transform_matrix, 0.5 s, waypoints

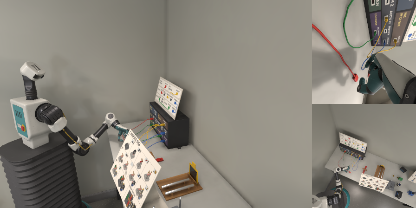R 424 -392 43, -49 -47 -73, 69 -72 0, 21, tips 17 21 106, 17 72 107, 6 43 74, -10 40 66, -22 39 60. Base. Camera -549 -1360 824, 77 54 -33, 57 -82 -2
matrix: 0.527 0.695 -0.489 0.424 0.507 -0.719 -0.475 -0.392 -0.682 0.002 -0.732 0.043; gripper: 0.021; thumb: 0.017 0.021 0.106; index: 0.017 0.072 0.107; middle: 0.006 0.043 0.074; ring: -0.010 0.040 0.066; little: -0.022 0.039 0.060
base: 0.000 0.000 0.000

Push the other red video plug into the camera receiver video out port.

matrix: 0.530 0.695 -0.485 0.398 0.505 -0.719 -0.478 -0.404 -0.681 0.009 -0.732 0.010; index: 0.017 0.073 0.108; middle: 0.006 0.043 0.073; little: -0.021 0.039 0.060
